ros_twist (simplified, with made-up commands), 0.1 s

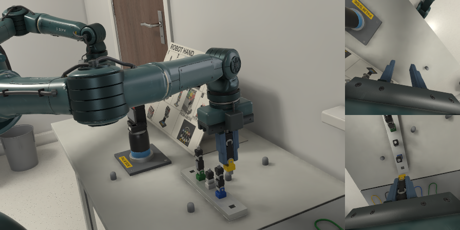R 471 -455 146, 1 -1 -100, 99 -16 1, 16. L 461 151 153, 0 0 -100, -35 94 0, 40. Base. Camera -57 -1090 567, 50 79 -36, 82 -56 -10

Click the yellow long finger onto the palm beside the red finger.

right_twist: {linear: {x: 0.010, y: 0.117, z: 0.163}, angular: {x: 0.00, y: 0.00, z: 0.00}}
right_gripper: {position: 0.007}
left_twist: {linear: {x: 0.000, y: 0.000, z: 0.000}, angular: {x: 0.00, y: 0.00, z: 0.00}}
left_gripper: {position: 0.040}
cmd_vel: {linear: {x: 0.000, y: 0.000}, angular: {z: 0.00}}
